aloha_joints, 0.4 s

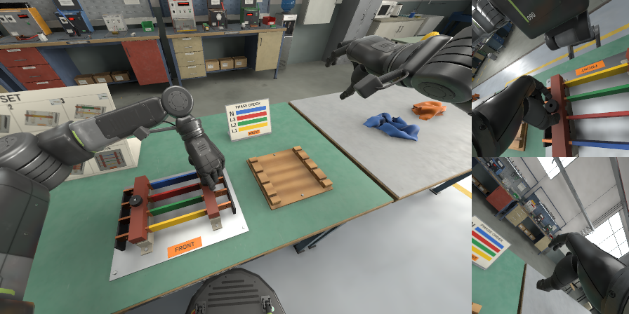R joints 110 74 -78 123 -129 59 -138, 527 -300 321, 63 -10 -77, 76 24 60, 79, tips 15 0 125, 24 94 125, 7 94 125, -10 40 66, -22 39 59. L joints 91 31 -81 96 123 -90 -78, 380 61 96, 0 0 -100, 82 58 1, 23, tips 15 -21 125, 15 -73 125, 7 -44 73, -10 -39 64, -21 -39 58. Torso joints 244. Base. Camera 117 -7 482, 68 -4 -74, -6 -100 0
[1.589, 0.534, -1.416, 1.671, 2.154, -1.568, -1.356, 0.24, 0.015, -0.021, 0.125, 0.015, -0.073, 0.125, 0.007, -0.044, 0.073, -0.010, -0.039, 0.064, -0.021, -0.039, 0.058, 1.926, 1.289, -1.363, 2.146, -2.257, 1.034, -2.405, 0.82, 0.015, 0.000, 0.125, 0.024, 0.094, 0.125, 0.007, 0.094, 0.125, -0.010, 0.040, 0.066, -0.022, 0.039, 0.059, 0.244, 0.000, 0.000, 0.000]

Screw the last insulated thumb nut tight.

[1.593, 0.625, -1.416, 1.652, 2.167, -1.582, -1.388, 0.23, 0.015, -0.021, 0.125, 0.015, -0.073, 0.125, 0.006, -0.044, 0.074, -0.010, -0.040, 0.065, -0.021, -0.039, 0.059, 1.924, 1.287, -1.364, 2.145, -2.260, 1.033, -2.404, 0.82, 0.015, 0.000, 0.125, 0.024, 0.094, 0.125, 0.007, 0.094, 0.125, -0.010, 0.040, 0.066, -0.021, 0.039, 0.059, 0.245, 0.000, 0.000, 0.000]
